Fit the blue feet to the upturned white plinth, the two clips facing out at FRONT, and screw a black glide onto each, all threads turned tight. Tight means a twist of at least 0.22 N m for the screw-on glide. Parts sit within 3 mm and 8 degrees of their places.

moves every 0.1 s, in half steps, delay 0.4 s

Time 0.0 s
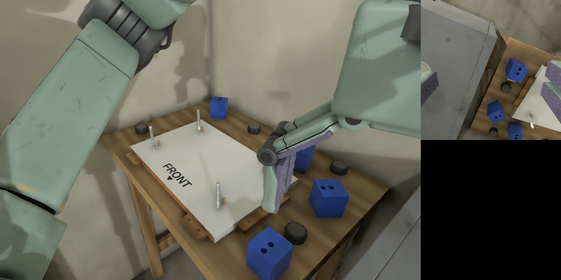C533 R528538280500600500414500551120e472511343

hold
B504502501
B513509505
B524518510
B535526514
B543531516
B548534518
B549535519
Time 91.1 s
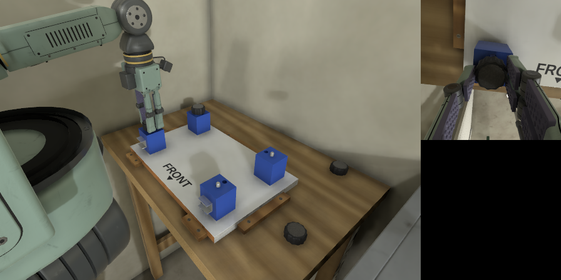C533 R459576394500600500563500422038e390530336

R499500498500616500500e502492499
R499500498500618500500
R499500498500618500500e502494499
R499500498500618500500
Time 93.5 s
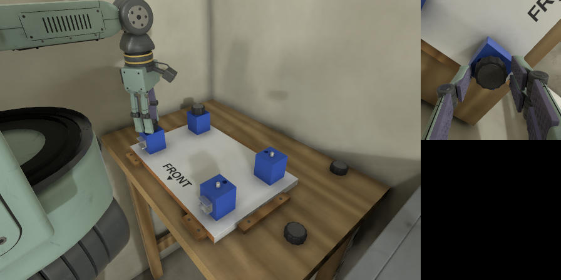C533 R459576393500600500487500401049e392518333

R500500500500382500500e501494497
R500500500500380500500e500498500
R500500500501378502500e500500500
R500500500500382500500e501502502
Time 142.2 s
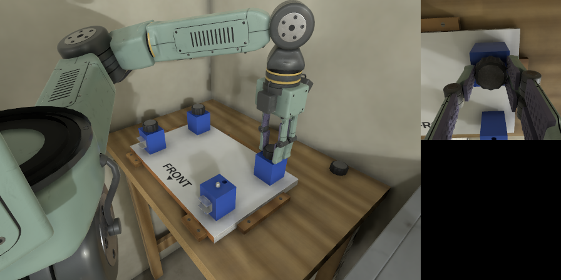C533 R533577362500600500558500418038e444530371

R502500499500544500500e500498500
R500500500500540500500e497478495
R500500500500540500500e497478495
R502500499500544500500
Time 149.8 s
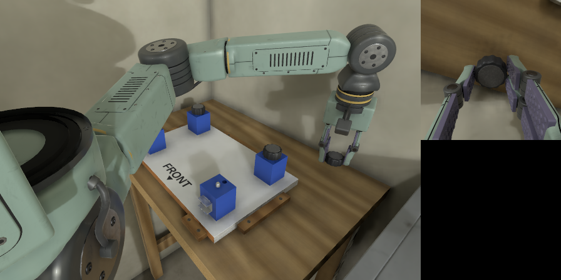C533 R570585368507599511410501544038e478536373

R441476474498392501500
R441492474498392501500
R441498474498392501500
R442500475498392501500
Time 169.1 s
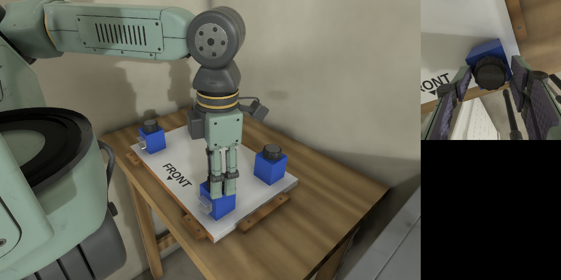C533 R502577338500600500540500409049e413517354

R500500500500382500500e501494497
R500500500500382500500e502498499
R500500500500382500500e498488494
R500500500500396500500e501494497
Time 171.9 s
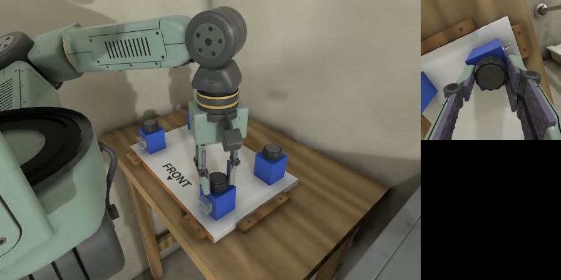C533 R502577338500600500403500475038e416531360

R500500500500618500500e500500500
R500500500500606500500e498502501
R500500500500584500500
R500500500500548500500
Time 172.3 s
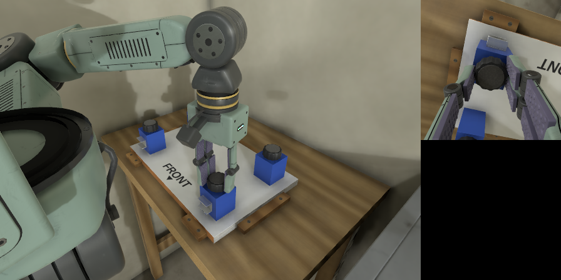C533 R502577338500600500419500559038e416531361

R500500500500518500500
hold
hold
R500500500500464500511
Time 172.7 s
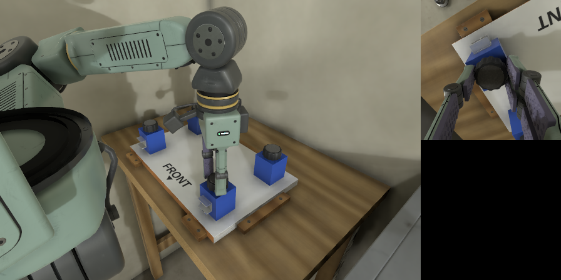C533 R502577338500600500487500599038e416533361

R500500500500426500500e487456482
R500500500500404500500
R500500500500390500500
R500500500500384500500e486434466
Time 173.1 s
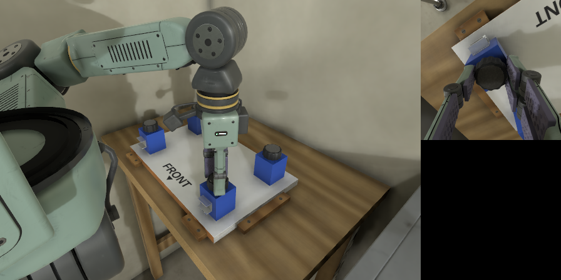C533 R502577338500600500490500600038e417534362

R500500500500384500500e490450473
R500500500499384498500e492476484
R500500500499382498500e494496494
R500500500500384500500e499506503
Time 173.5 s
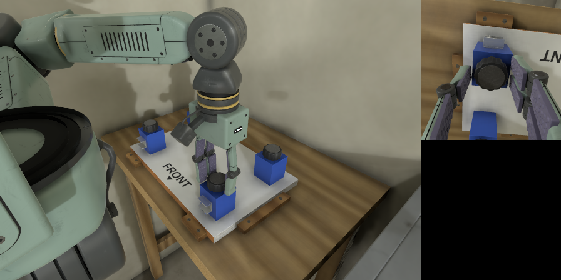C533 R502577338500600500430500572049e414524358

R500500500500382500500e503514508
R500500500500384500500e504504502
R500500500500384500500e500500500
R500500500500384500500e501504502
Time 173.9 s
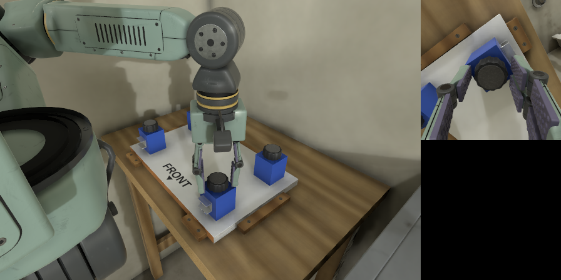C533 R502577338500600500402500482049e413517353

R500500500500382500500e500500500
R500500500500382500500e501496497
R500500500500382500500e501504502
R500500500500382500500e501504502
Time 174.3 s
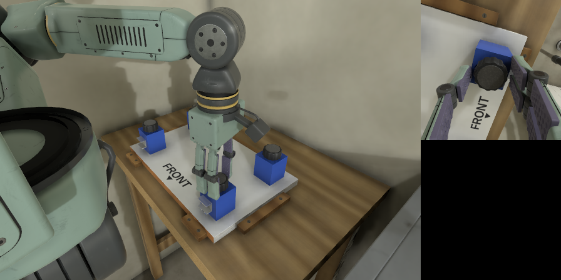C533 R502577338500600500450500414049e413518354

R500500500500384500500e501494497
R500500500500384500500e500498500
R500500500500382500500e501504502
R500500500500382500500e499498498
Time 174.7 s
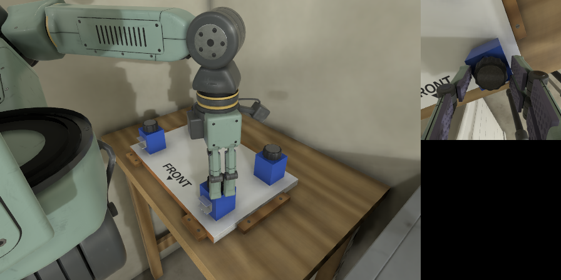C533 R502577338500600500535500406049e413518354

R500500500500382500500e502498499
R500500500500384500500e502504503
R500500500500384500500e500490496
R500500500500398500500e501494497
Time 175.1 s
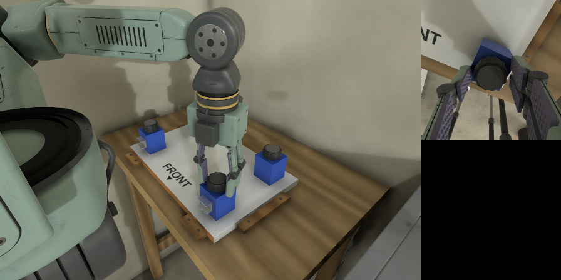C533 R502577338500600500594500466049e413518354

R499500498500420500483e499498498
R500500500500470500500
R500500500500522500500
R500500500500568500500
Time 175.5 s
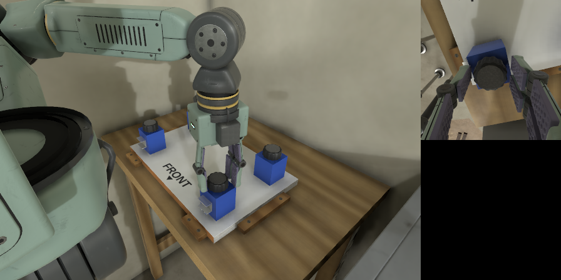C533 R502577339500600500588500548049e413517354

R500500500500598500500e510564531
R500500500500612500500
R500500500500614500500e513556525
R500500500500612500492e506524510
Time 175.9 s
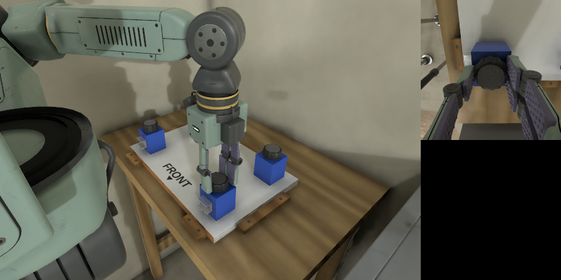C533 R502577338500600500583500556039e413518354

R500500500500614500500e503502501
R500500500500614500500e499496498
R500500500500614500500e499496498
R500500500500610500500e499496498
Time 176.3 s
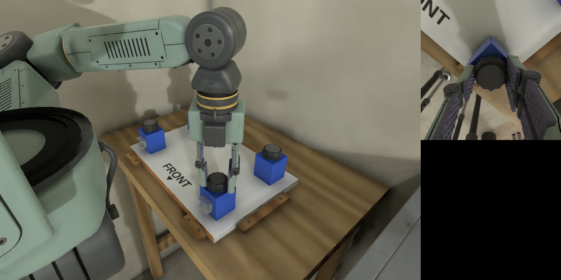C533 R502577338500600500599500489038e415531360

R502500499500612500500e504504502
R502502499500614500500e503498501
R502502499500614500500e501502502
R502502499500614500500e501502502
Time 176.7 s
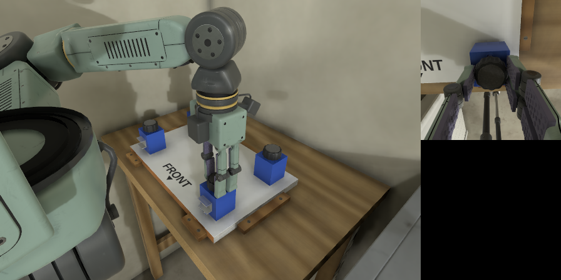C533 R502577338500600500549500413038e415531360

R502502499500614500500e500498500
R502502499500612500500e502506503
R502502499500610500500e500498500
R502500499500594500500e499504503
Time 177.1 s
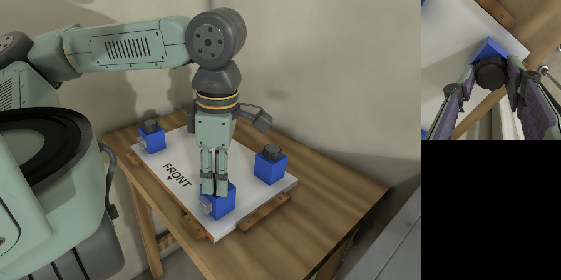C533 R502577339500600500468500405038e416531360

R502500499500576500500e498500501
R500500500500556500500e495492496
R500500500500544500500
R500500500500538500500
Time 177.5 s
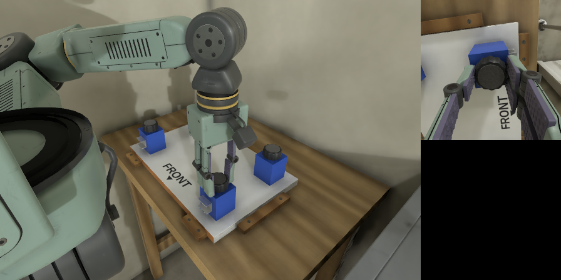C533 R502577339500600500409500458038e416531361

R500500500500536500500e503512505
R500500500500538500500e499494498
R500500500500538500500e496482493
R500500500500538500500
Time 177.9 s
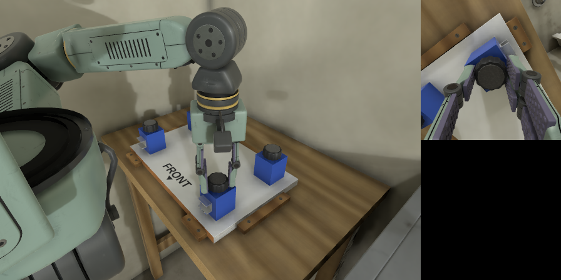C533 R502577339500600500400500497038e416531361

R500500500500536500500
R500500500500538500500e503514505
R500500500500538500500e499496498
R500500500500536500500e496484493
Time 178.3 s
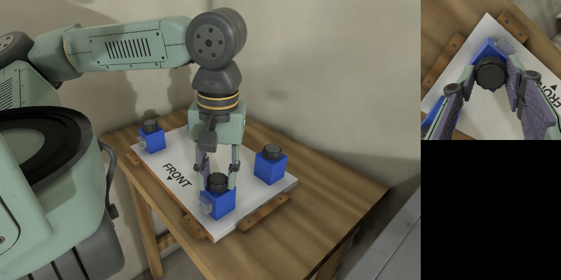C533 R502577339500600500403500525038e416531361

R500500500500536500500
R500500500500488500500e502508503
hold
hold
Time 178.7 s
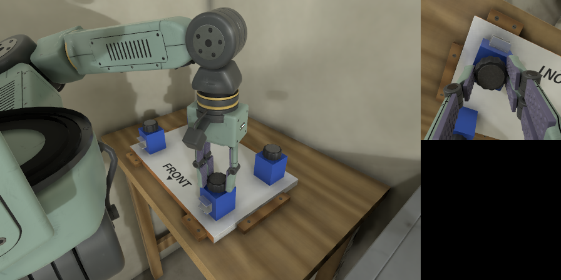C533 R502577339500600500414500550038e416532361

hold
hold
R499500498500514500490e499496498
R498500497498530501500e497480492
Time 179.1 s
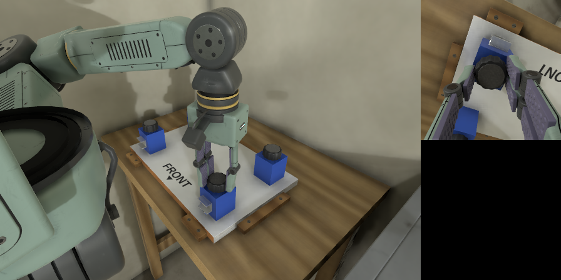C533 R502577339500600500413500549038e416532361

R498500497498536501500
R499500498498530501500
R499500498500520500500e503502501
hold
hold
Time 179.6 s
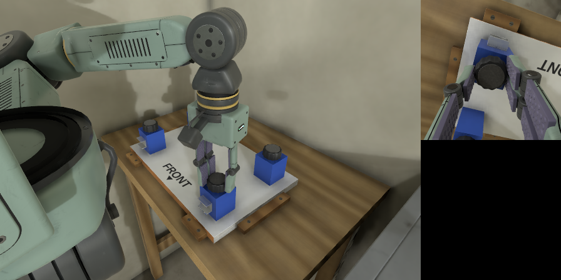C533 R502577339500600500419500559038e415531360

R499500498500502500510
R499500498500502500509
hold
hold
